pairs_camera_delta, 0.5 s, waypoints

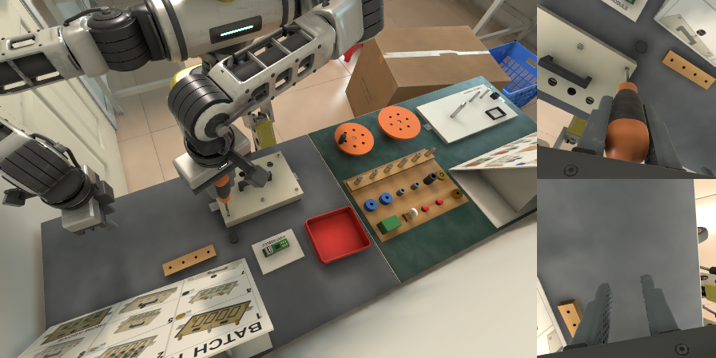R -333 81 551, -4 47 88, -40 -82 42, 30. L -89 13 497, -5 46 88, -75 56 -34, 29. Base. Camera 1451, 5 -48 -88

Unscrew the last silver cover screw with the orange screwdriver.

R: position x=+0 y=+1 z=+0 | L: position x=+0 y=+1 z=-3 rotation rx=+2.0 ry=-26.4 rz=-49.9 grip=-27 | base forward=+0 left=+0 turn_left=+0.0
